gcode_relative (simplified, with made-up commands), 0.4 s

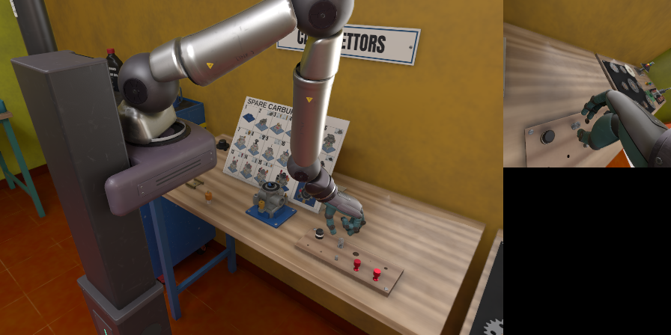R 369 -300 72, 0 0 -100, 70 -71 0, 26, tips 15 26 124, 24 68 125, 6 67 125, -10 40 66, -21 39 60. Base. Camera -316 -592 657, 66 58 -48, 65 -76 -2

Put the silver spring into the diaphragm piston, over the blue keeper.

G91 G1 X-0.3 Y-0.3 Z-25.8 A0.1 B0.1 C0.0 S26.3
